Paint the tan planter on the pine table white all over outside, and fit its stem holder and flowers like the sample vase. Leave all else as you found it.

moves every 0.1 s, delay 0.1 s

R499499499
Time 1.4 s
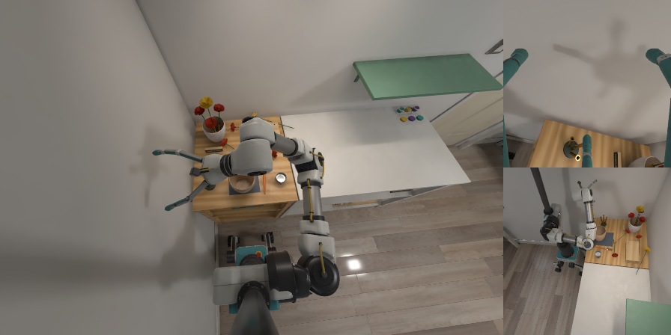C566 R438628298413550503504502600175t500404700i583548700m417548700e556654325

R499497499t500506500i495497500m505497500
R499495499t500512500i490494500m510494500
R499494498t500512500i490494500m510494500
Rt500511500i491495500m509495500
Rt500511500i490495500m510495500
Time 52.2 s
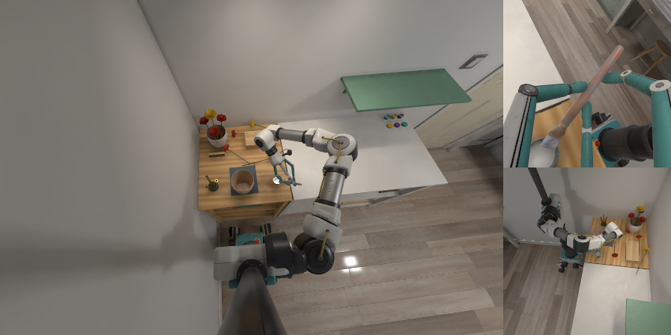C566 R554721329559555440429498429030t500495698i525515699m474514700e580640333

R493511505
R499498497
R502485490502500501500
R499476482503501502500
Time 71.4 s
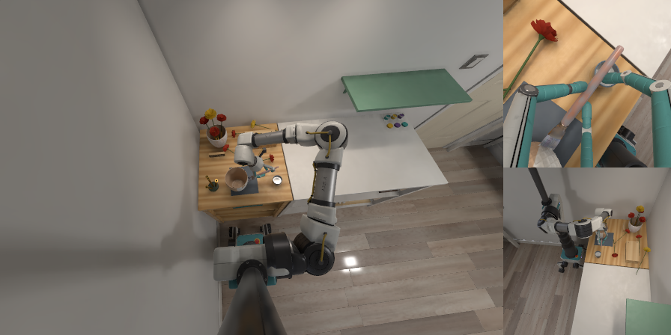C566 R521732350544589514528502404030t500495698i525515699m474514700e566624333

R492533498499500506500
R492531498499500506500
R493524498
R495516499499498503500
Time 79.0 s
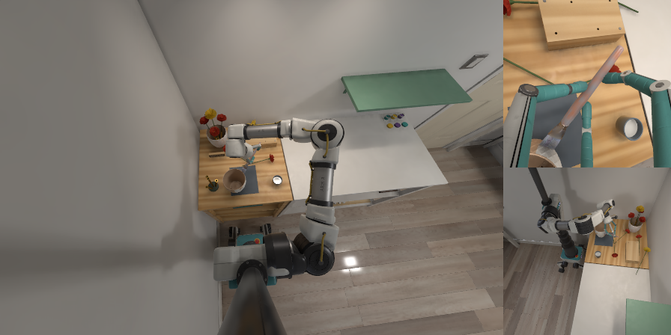C566 R501719374528586543583501445030t500495698i525515699m474514700e561621333

R499533497495500504500
R497534496496500504500
R496533495496500504500e502519505
R495533494496500504500e501520505
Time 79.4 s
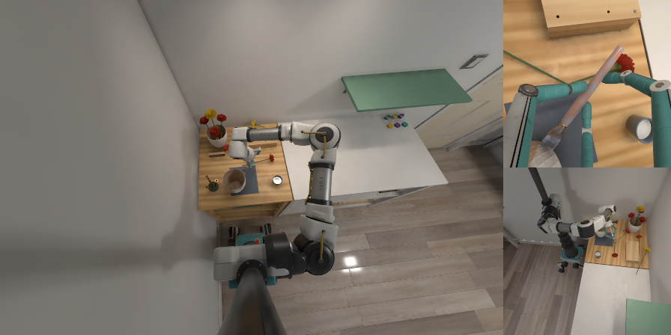C566 R500732373524589538583502444030t500495698i525515699m474514700e563629335

R495532493495500504500
R495531493496500503500
R495524494497500503500
R495516497498498502500
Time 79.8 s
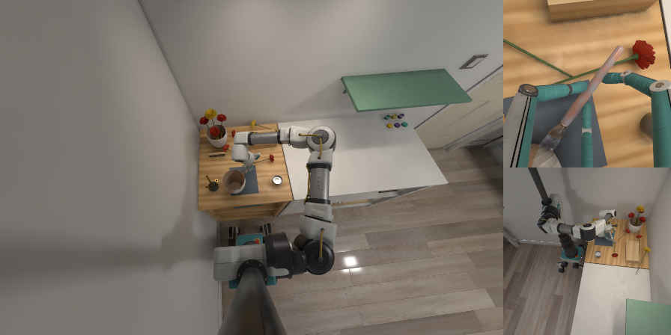C566 R499744371520592533583502444030t500495698i525515699m474514700e563636337

R489507504499492501500
R482503510499485500500
R475500514500481500500
R472499513500479500500
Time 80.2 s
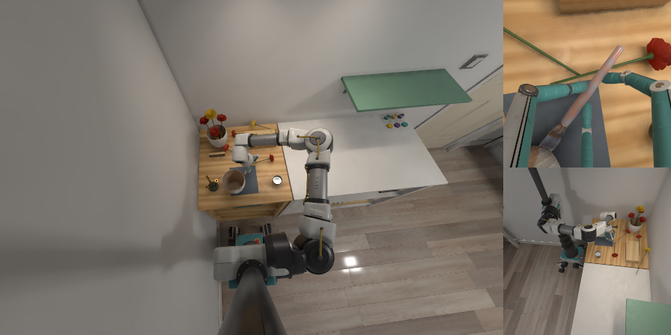C566 R495748372516593533587502451030t500495698i525515699m474514700e562640338

R475498510501482500500
R479497506501486500500
R487490503502491500500
R494482502503496500500
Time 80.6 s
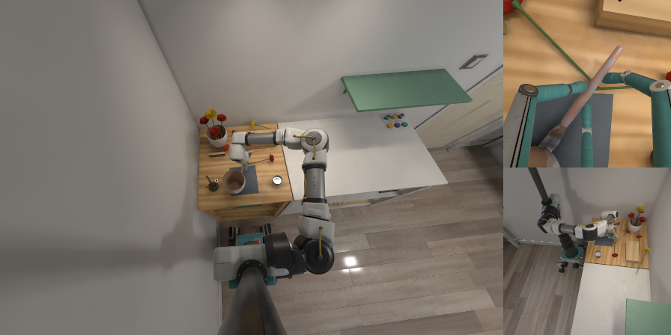C566 R486748377509593535596502471030t500495698i525515699m474514700e559641338

R499473502504499499500
R501467502505500498500e500479496
R500465501505500498500e500477495
R500463500506500498500e499475494
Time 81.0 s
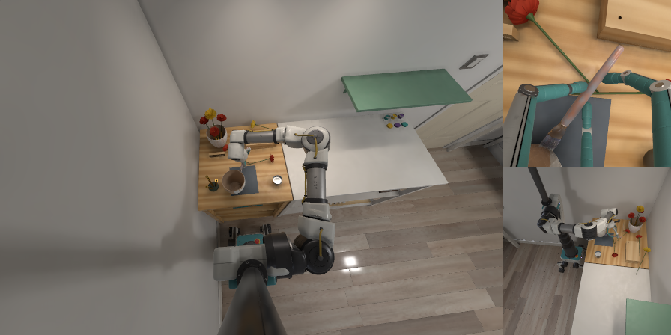C566 R485741378508591540597503474030t500495698i525515699m474514700e559636337

R500463499506500498500
R499461499506500497500
R498460496506500497500
R497460494506500497500
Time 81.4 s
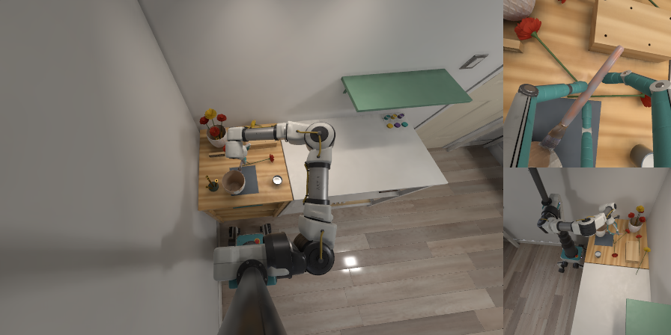C566 R486728379510588546597502475030t500495698i525515699m474514700e559627335

R497460493506500497500
R497461492506501498500
R496462492506500498500
R497463492506500498500
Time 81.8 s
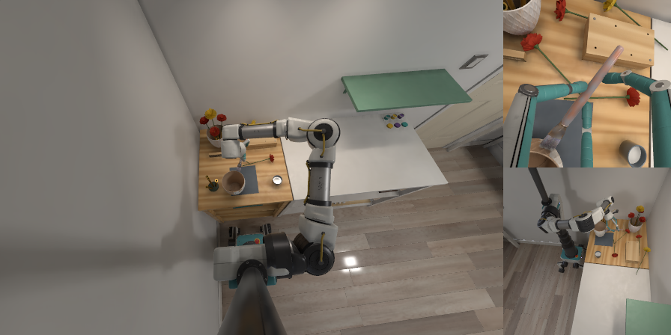C566 R485714378513584552597501475030t500495698i525515699m474514700e558619332

R498465496506500497500
R499469499505500498500e498481491
R499479501
hold
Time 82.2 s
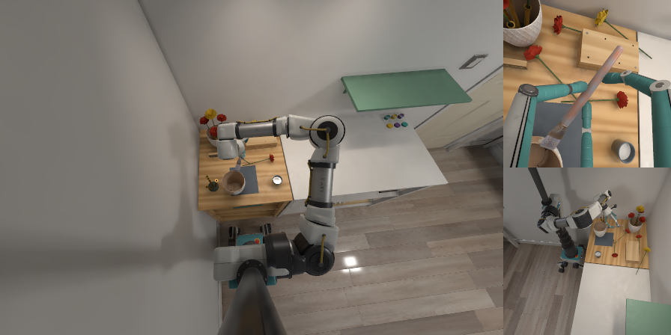C566 R485702377515580558597500475030t500495698i525515699m474514700e557612329

hold
R500499499
hold
R501500498
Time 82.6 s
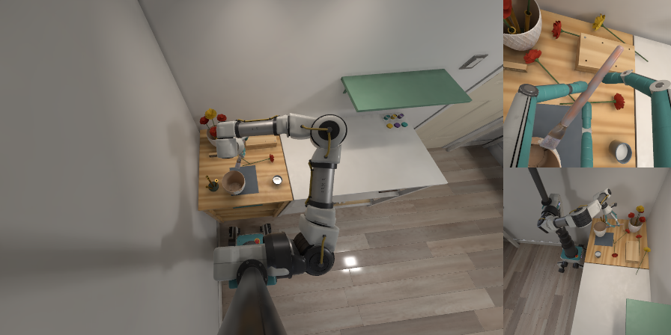C566 R485700377515579559597500475030t500495698i525515699m474514700e557610328

R512505499502495500500
R526511499503490501500
R541516497505481502500
R550519493507475503500
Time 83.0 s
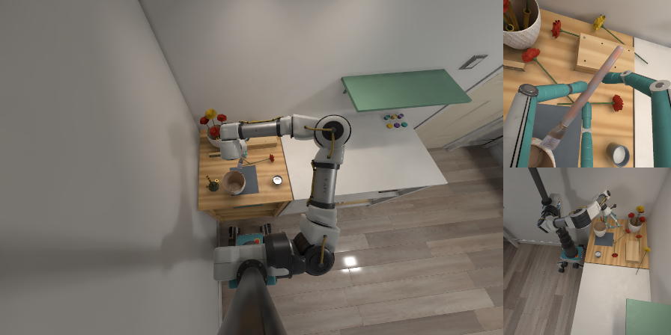C566 R489702377512578561598501479030t500495698i525515699m474514700e563611328

R553520489510469503500
R554520484512467503500e603526457
R554519479514466502500
R554520474515467502500
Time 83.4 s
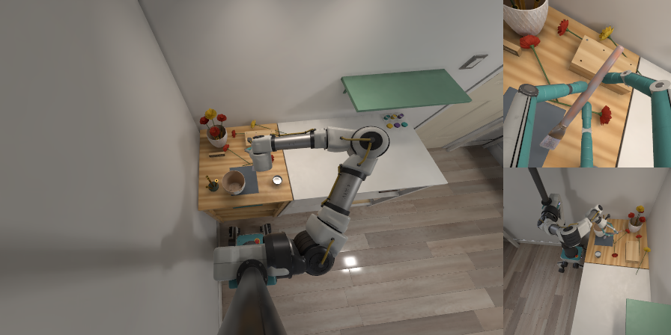C566 R505708376488572569599505513030t500495698i525515699m474514700e593617319

R554523469516470501500
R551528467515475501500
R540530468512481501500
R527531472508488501500e542557431
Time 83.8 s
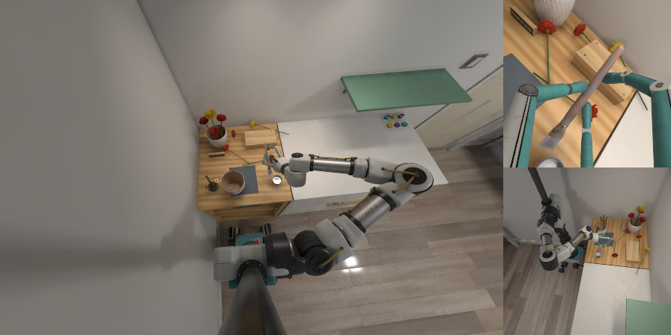C565 R521715367460558571587501548030t500495698i525515699m474514700e627634292

R516530478505494500500e525545453
R509526485e513533469
R503513493
R498499500
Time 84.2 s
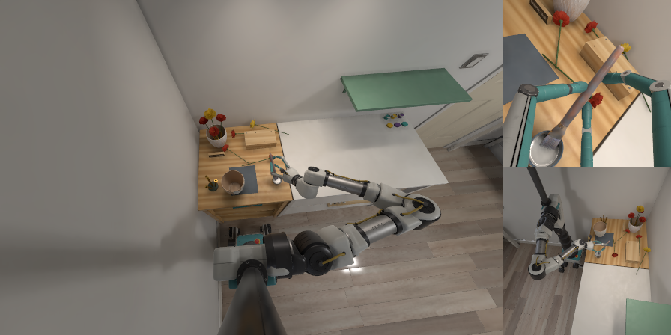C565 R528725359452552570582498558030t500495698i525515699m474514700e637650275

R492486507499501500500e500498503
R485478513498502500500e495494515
R472474519495504499500e485489538
R459473524492507498500e470480562
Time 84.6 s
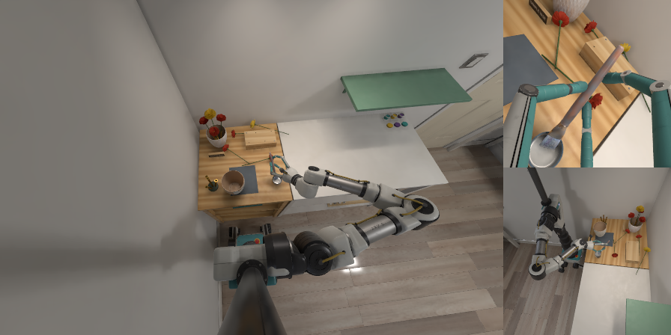C565 R527723360452553570582498557030t500495698i525515699m474514700e636650276

R445474529489510497500e452470582
R435477531487514497500e431463592
R430481530486517496500e417463589
R428484529485519496500e407467578
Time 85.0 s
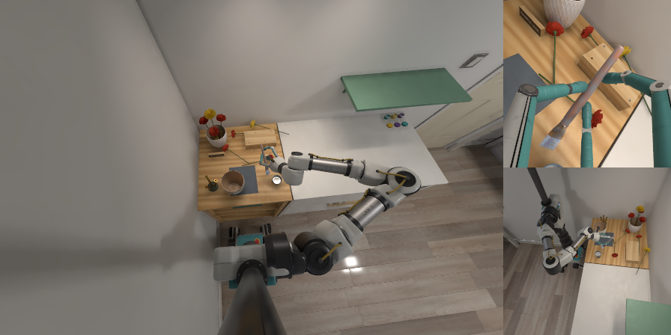C565 R511715370461562568588502548030t500495698i525515699m474514700e621641303

R429485527486519495500e406472563
R431485525486519495500e406480550
R436487520489516496500e414485536
R442489515491514497500
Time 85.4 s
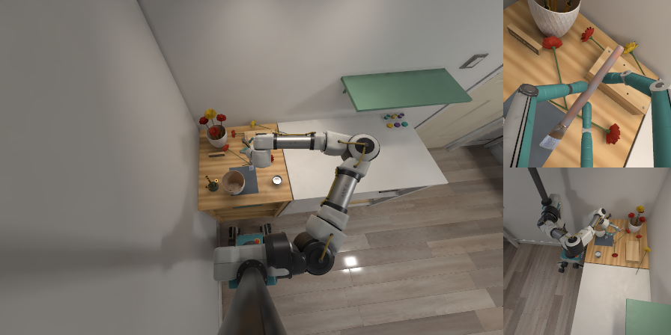C566 R490711379480576562596503526030t500495698i525515699m474514700e588630327

R452491509494511497500
R461493504495508498500
R474499498
R486504494499502500500
